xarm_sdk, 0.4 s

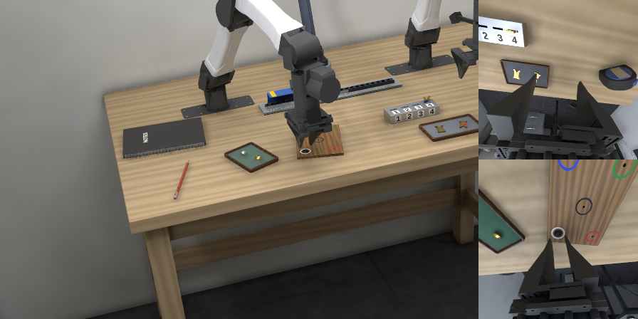R 429 -159 35, 4 0 -100, -6 100 0, 24. L 398 293 109, 2 -2 -100, 7 100 -2, 75. Camera 2049 -587 915, -87 14 -48, 22 97 -12
right.set_servo_cartesian([428.6, -158.9, 35.1, -180.0, 2.5, -176.4])
right.set_gripper_position(276)
left.set_servo_cartesian([398.0, 292.7, 109.0, -178.8, 1.5, 176.1])
left.set_gripper_position(850)

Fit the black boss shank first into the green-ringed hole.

right.set_servo_cartesian([426.0, -158.3, 21.9, -179.4, 0.5, -178.2])
